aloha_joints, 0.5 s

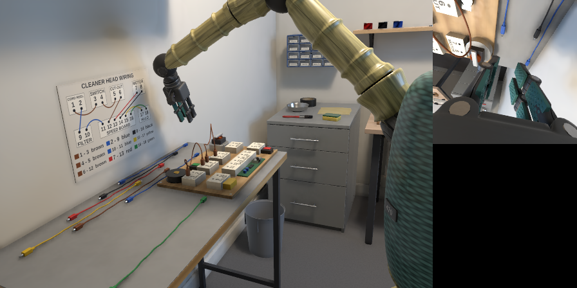R joints 144 22 -15 79 -38 -67 -71, 738 -679 174, -21 -39 -90, 89 -45 -1, 30. Torso joints 476. Camera 500 701 499, 9 -95 -31, -100 -7 -6
[2.510, 0.393, -0.260, 1.375, -0.664, -1.168, -1.241, 0.27, 0.476]

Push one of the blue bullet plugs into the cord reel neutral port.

[2.506, 0.403, -0.254, 1.394, -0.694, -1.117, -1.277, 0.27, 0.476]
